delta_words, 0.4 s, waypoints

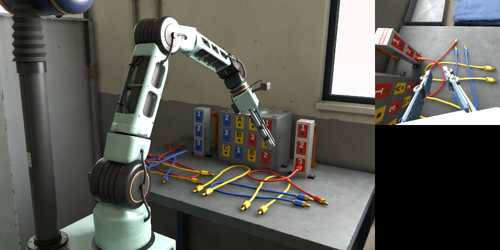R 271 316 1143, 50 86 -11, -22 1 -98, 34. Base. Camera 474, 0 23 97, 100 0 0

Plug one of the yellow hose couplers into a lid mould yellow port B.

R left 56 up 1 near 14 cw 26 B500500500
